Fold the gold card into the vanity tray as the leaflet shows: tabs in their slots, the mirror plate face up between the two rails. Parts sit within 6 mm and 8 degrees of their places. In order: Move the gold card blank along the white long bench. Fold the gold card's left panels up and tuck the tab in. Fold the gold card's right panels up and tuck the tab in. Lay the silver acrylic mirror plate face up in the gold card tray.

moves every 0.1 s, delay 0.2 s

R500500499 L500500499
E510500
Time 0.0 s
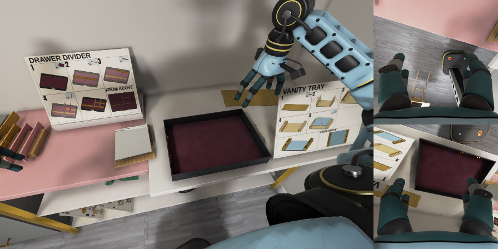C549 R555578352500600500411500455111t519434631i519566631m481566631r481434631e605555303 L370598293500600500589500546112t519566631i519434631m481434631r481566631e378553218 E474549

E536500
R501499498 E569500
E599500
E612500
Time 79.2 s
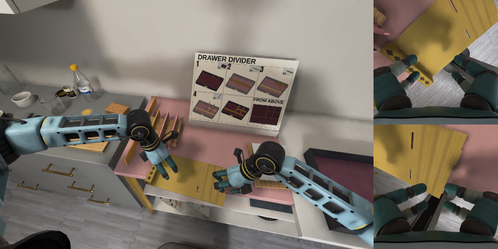C549 R534645302464593499593536502026t519478609i519521609m481521609r481478609e609594249 L483636315524596483554473421065t519540625i519459625m481459625r481541625e399567295 E510549

R500515498 L508522486486503501500
R500511499 L504523493
L501518497
hold
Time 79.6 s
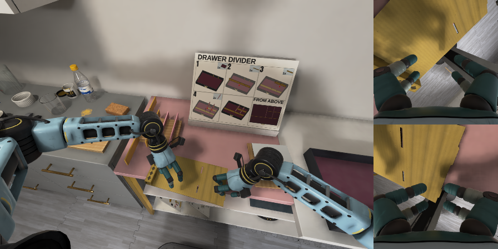C549 R534650301464593499593536502026t519478609i519521609m481521609r481478609e608595248 L485643310522592468552461424065t519540625i519459625m481459625r481541625e405572298 E510549

hold
hold
R500500499
hold
R499503499 L500502499
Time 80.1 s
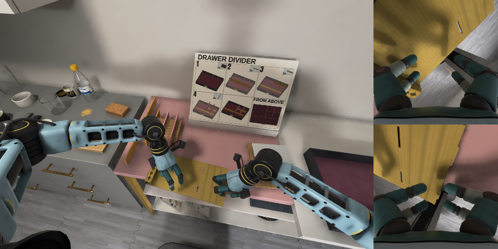C549 R534650301464593499593536502026t519478609i519521609m481521609r481478609e608595248 L485644310522592468552461424065t519540625i519459625m481459625r481541625e406573298 E510549

R499507500 L500507500
R498510500 L500513500
R499510500 L500517500
R499508499 L500515499
R499505499
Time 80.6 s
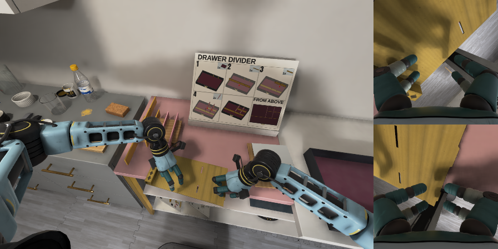C549 R534653302464593499593536502026t519478609i519521609m481521609r481478609e607596248 L485647311522592468552461424065t519540625i519459625m481459625r481541625e407574298 E510549

R498503500 L500509498
R496501501 Lm500496502
R495500502 Li500495502m500495502
R494500502i500501501 Lm500494502
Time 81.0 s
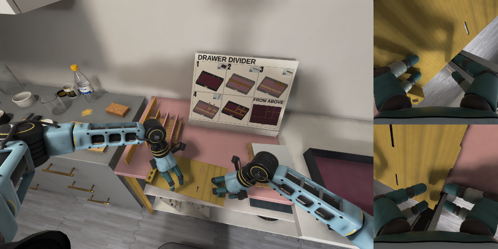C549 R533655302464593499593536502026t519478609i519521608m481521609r481478609e606597249 L485649312521593470553463423061t519540625i519463623m481463623r481541625e407574299 E510549

R495499501 Li500493503m500493503
R496498501 Li500492503m500492503
R497497501501500500500 L501507497497500498500i500492503m500491503
R497495501504499500500i500499501 Li500491502
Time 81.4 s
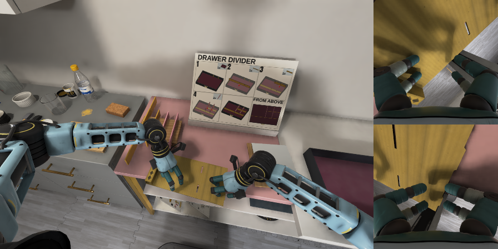C549 R532654303464593500593536502028t519478609i519523609m481521609r481478609e605597250 L485649312521593470553464423061t519540625i519463624m481463624r481541625e407574299 E510549

R498494500509499501500 L500508497i500491502m500490502
R498494500516499502500i500497500 Li500490502
R498494500521501503500i500496499 Lm500489502
R498495500523502503500i500495498 Li500489502
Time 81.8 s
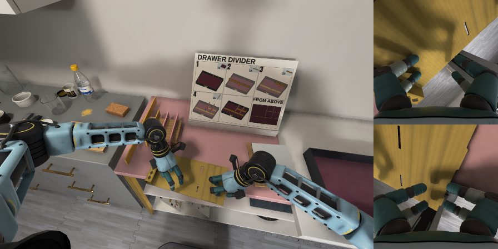C549 R531653303464593505593536504030t519478609i519525611m481521609r481478609e607596248 L485648312521593470553463424062t519540625i519462624m481462624r481541625e407574299 E510549

R497496501522506502500i500494498 Lm500488502
R496496501519510502500 Li500489502
R495496503515516501500i500495498 Li500489502m500488502
R494497504509520501500 Li500488502m500488502
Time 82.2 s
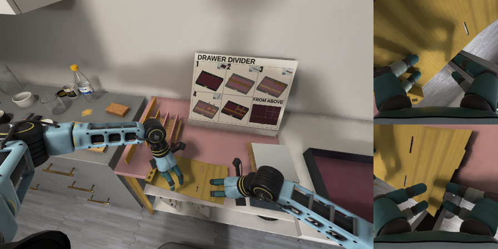C549 R531651304462588530593536510028t519478609i519523610m481521609r481478609e611596239 L485648312521593470553463424063t519540625i519461625m481462625r481541625e407574299 E510549

R494498505503523501500 Lm500487502
R494499505498524501500i500496497
R495499505496525501500e494500523 Li500488501m500487501
R500499504496525500500e507478547
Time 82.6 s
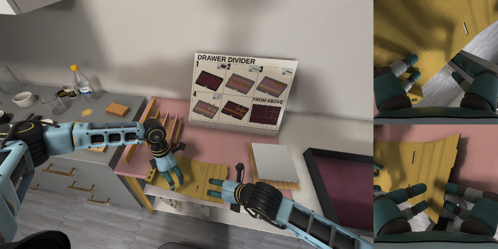C549 R529651305470584546592537492027t519478609i519522610m481521609r481478609e606601236 L485648312521593470553464424063t519540625i519461625m481461625r481541625e407574299 E510549

R505500504495525500500e511470551 Li500488501m500487501
R509502503493524501500e504481535
R508501503489521502500i500499500e497494519
R505501503485518504500i500502501m500499500e494500512 Li500487501m500486501
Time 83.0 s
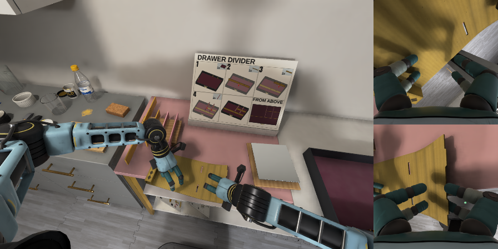C549 R531651306484586548584537461024t519478609i519519607m481522609r481478609e608595249 L485648312521593470553464424064t519540625i519460625m481461625r481541625e407574299 E510549

R500500504482513504500i500503502
R491500505479507502500 Li500487500
R482497509480501499500m500498499
R473492515484497495500 Lm500486500
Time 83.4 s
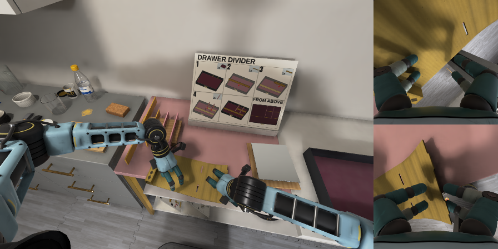C549 R531651307488594533574531440026t519478609i519521609m481523610r481478609e605595254 L485648312521593470553464424064t519540625i519460625m481460625r481541625e407574300 E510549

R467490521489496494500 Li500487500
R462491528494496495500 Lm500486500
R467494526497497497500m500496498
R478496517499498498500
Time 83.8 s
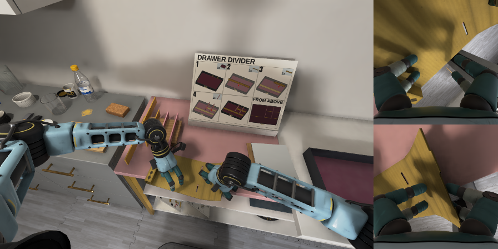C549 R522649312493598518577517439026t519478609i519521609m481524610r481478609e593596267 L485648312521593470553464424064t519540625i519460625m481460625r481541625e407574299 E510549

Rm500494497 Lm500486501
hold
Rm500494497
R499500502m500494497 Lm500485501
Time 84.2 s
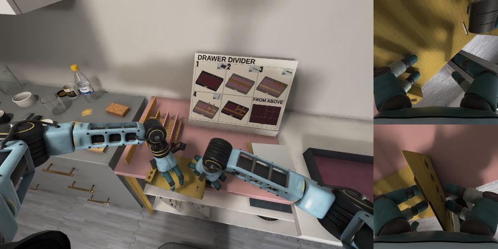C549 R517648316494598517579515440026t519478609i519521609m481524610r481478609e587596271 L486648312521593470553463424064t519540625i519460625m481460624r481541625e407574299 E510549

Li500487501
Rm500494497
hold
hold
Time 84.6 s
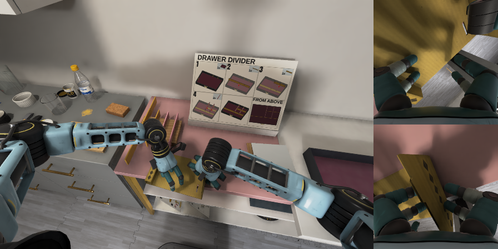C549 R517648316494598517579515440026t519478609i519521609m481522609r481478609e587596271 L485648312521593470553463424064t519540625i519460625m481460624r481541625e407574299 E510549

hold
Rm500496498
R502501500
R515502490501500501500
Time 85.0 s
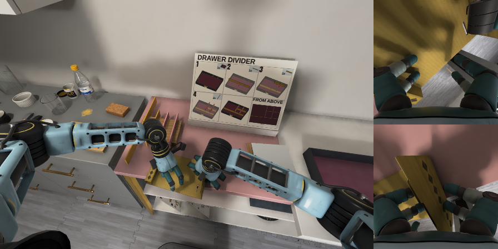C549 R517648316494598517579516440026t519478609i519521609m481521609r481478609e587596271 L485648312521593470553463424064t519540625i519460625m481460624r481541625e407574299 E510549

R530505479502499503500 Lm500484501
R538509474503499503500m500498499 Li500486501
R538512475502500503500
R526512484498501500500m500503501
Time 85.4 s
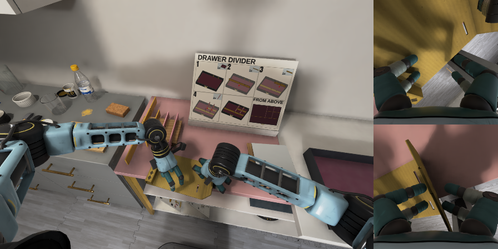C549 R525649311491598520579519441026t519478609i519521609m481518607r481478609e596596264 L486648312521593470553463424064t519540625i519460625m481460625r481541625e407574299 E510549

R514510492494501497500m500503502
R504509499488500494500m500503502
R500508500483500492500m500502501
R499507500481500489500
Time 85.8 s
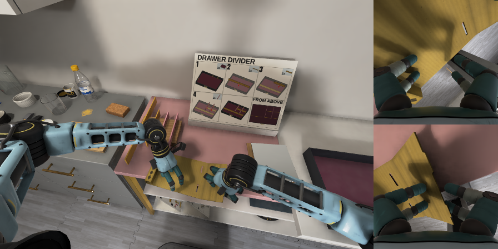C549 R531653307493599515579515440027t519478609i519521609m481521610r481478609e601595260 L485648312521593470553463424065t519540625i519459625m481459625r481541625e407574300 E510549

R499506500481501486500
R498505500483501485500i500499499m500502499r500501499
R497504500485502487500t500501501i500496498m500497498r500504498
R496504501488505491500t500503499i500493496m500493495r500507496
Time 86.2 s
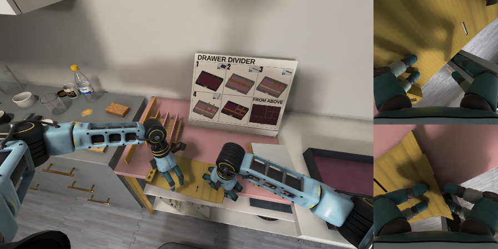C549 R532655306507600495579492439025t519479607i519521609m481526612r481478609e592595268 L485648312521593470553464424065t519540625i519459625m481459625r481541625e407574299 E510549

R495503501491509495500t500503499i500492496m500489494r500508496 Lm500484501
R494503502494512498500i500495498m500490495r500505498
R492502502497512499500t500501500i500498500m500494496r500502500
R489501503499507498500t500500501i500501502m500496498r500498502
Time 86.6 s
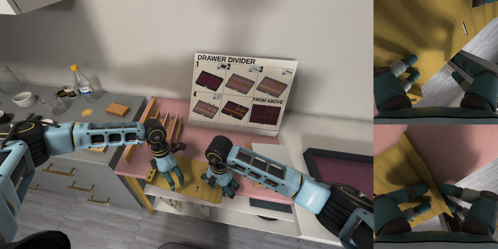C549 R531655307513598483571479433016t519481607i519514605m481525611r481486605e586596272 L485648312521593470553464424065t519540625i519459625m481459625r481541625e407574300 E510549

R487500504500500498500i500503502m500497498r500497502
R485500504502491498500t500498501i500503502m500498499r500496502
R485500504503484499500i500503501m500498499
R486500502504480501500i500503501
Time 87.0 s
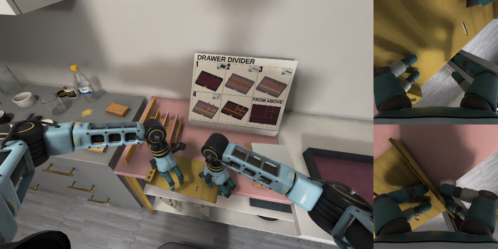C549 R528655307515597483571477433018t519481608i519516607m481526610r481483607e582596274 L485648312521593470553464424065t519540625i519459625m481459625r481541625e407574300 E510549

R489500501503478503500t500498502i500505502m500495499r500496502
R498500500505480507500t500498501m500494498 Li500487500
R507500499507483511500m500493498
R512501498509487516500i500502500 Li500488500
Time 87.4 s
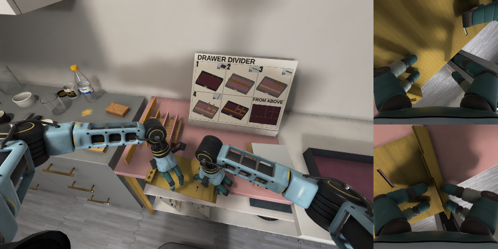C549 R525654307514599492587484453025t519479609i519520609m481525610r481479609e582594275 L486648312521593470553463424065t519540625i519459625m481459625r481541625e407574299 E510549

R513502499509489519500m500494498r500499500
R507502501509491521500m500495498
R500502503508492520500m500499499
R492501505506493517500m500502501 Lm500485500
